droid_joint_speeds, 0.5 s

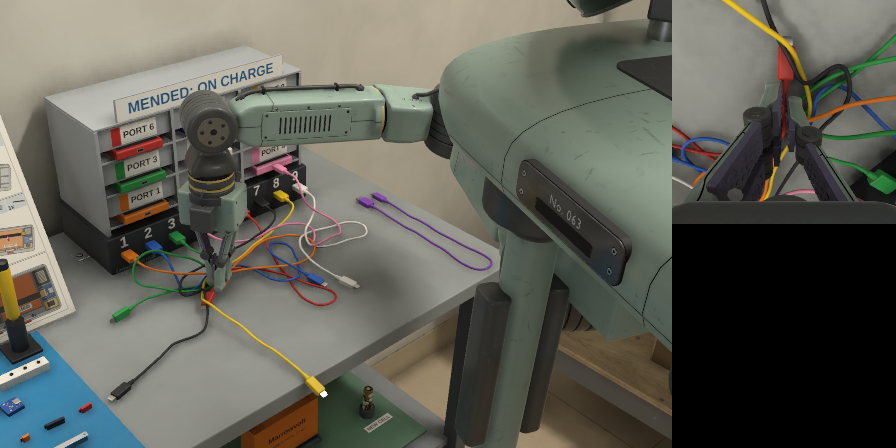R joints 14 95 -85 104 96 -94 -56, 615 305 30, -1 0 -100, 56 83 0, 2. Torso joints 617. Base. Camera -392 490 737, 80 -29 -52, -33 -94 2

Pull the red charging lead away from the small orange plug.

[0.13, -0.02, 0.06, 0.17, 0.05, -0.04, -0.14, 1.00, 0.000, 0.000, 0.000, 0.000]
